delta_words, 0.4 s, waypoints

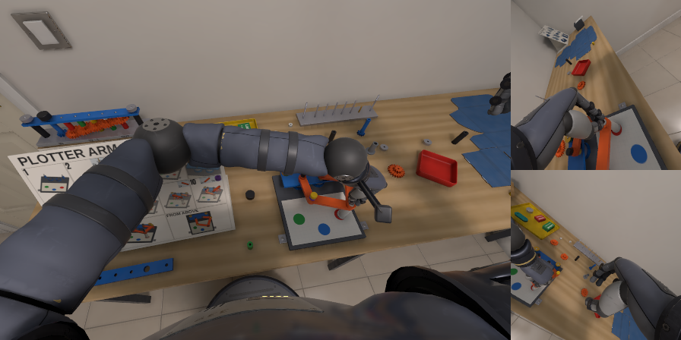R 382 206 234, 0 100 0, -21 0 98, 30, tips 16 24 124, 24 69 126, 7 70 125, -10 40 66, -22 39 59. L 255 480 233, 0 100 -1, -95 0 -32, 0, tips 15 -39 124, 24 -50 126, 6 -56 125, -10 -42 57, -22 -42 51. Base. Camera 1395, 0 83 56, 100 0 0

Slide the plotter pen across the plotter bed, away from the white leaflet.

R open 1t500500500m500500500r500500500l500500500 L left 2 open 1t500492497i499502499m500505498r500499499l501500501 B500500500
